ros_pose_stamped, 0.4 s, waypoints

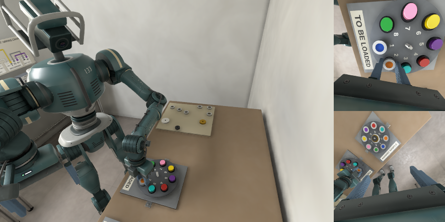R 474 -271 1165, 0 0 -100, -18 -98 0, 110. L 468 -15 913, 0 0 -100, 99 12 0, 32. Base. Camera 866 -234 1542, -58 59 -56, 75 66 -9
right_pose: {position: {x: 0.4745, y: -0.2709, z: 1.1654}, orientation: {x: -0.996, y: 0.088, z: -0.001, w: 0.001}}
right_gripper: {position: 0.1100}
left_pose: {position: {x: 0.4680, y: -0.0154, z: 0.9125}, orientation: {x: 0.665, y: 0.747, z: -0.001, w: 0.002}}
left_gripper: {position: 0.0320}
base: {forward: 0.0000, left: 0.0000, turn_left: 0.000}

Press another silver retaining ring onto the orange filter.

right_pose: {position: {x: 0.4761, y: -0.2716, z: 1.1645}, orientation: {x: -0.996, y: 0.088, z: 0.000, w: 0.002}}
left_pose: {position: {x: 0.4687, y: -0.0163, z: 0.9155}, orientation: {x: 0.666, y: 0.746, z: -0.003, w: 0.003}}
left_gripper: {position: 0.0218}
base: {forward: -0.0004, left: 0.0001, turn_left: 0.000}
